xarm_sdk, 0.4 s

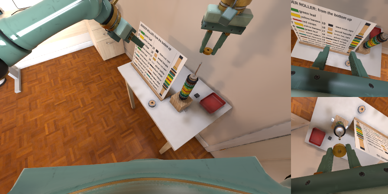R 490 -244 1083, 0 0 -100, 34 94 0, 31. L 579 13 1068, 35 -55 -76, -84 -54 0, 48. Base. Camera 146 -3 1330, 53 -2 -85, -5 -100 0
right.set_servo_cartesian([490.0, -244.3, 1082.9, 180.0, 0.1, 159.9])
right.set_gripper_position(239)
left.set_servo_cartesian([579.5, 12.6, 1068.4, -179.8, -40.5, -57.8])
left.set_gripper_position(374)
base.move(0.0, 0.0, 0.0)

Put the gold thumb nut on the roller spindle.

right.set_servo_cartesian([484.4, -241.3, 1074.6, 180.0, 0.0, 159.9])
right.set_gripper_position(162)
left.set_servo_cartesian([579.5, 12.3, 1068.7, -179.7, -40.5, -57.8])
